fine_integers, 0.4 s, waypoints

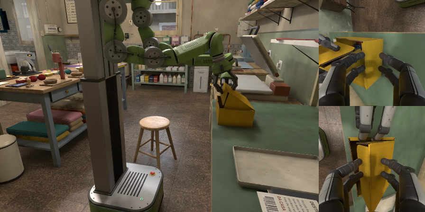R 593 -8 961, 35 1 -94, 94 4 35, 42, tips 18 -29 147, 18 29 147, -18 30 147, -18 -30 147. L 598 84 897, 0 -69 -72, 1 72 -69, 32, tips 19 24 147, 18 -24 147, -18 -24 147, -18 24 147. Base. Camera 494 -1072 1218, -23 92 -33, 97 24 0
59295,-788,96142,19885,20731,3717,4231,1826,-2944,14679,1842,2887,14676,-1842,2955,14663,-1842,-2980,14704,59828,8372,89673,205,29069,-11721,3211,1860,2390,14671,1842,-2421,14663,-1842,-2375,14650,-1842,2427,14680,0,0,0

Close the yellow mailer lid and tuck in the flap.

58966,-825,95181,19460,20294,4404,4045,1925,-2781,14582,1842,2855,14678,-1842,2986,14656,-1842,-2722,14705,59456,8362,88830,273,29273,-11446,1726,1862,2384,14673,1842,-720,14163,-1842,-2075,14655,-1842,2431,14696,0,26,-5
